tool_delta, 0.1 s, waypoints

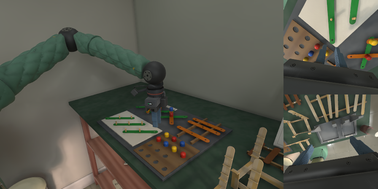R 347 169 148, 0 100 0, 55 0 -84, 110. L 32 356 638, -1 100 0, 42 0 91, 25. Base. Camera 422, -3 34 94, 100 9 0

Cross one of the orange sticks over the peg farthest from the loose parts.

R500500500500500500500 L474506499499499510500 B500500500
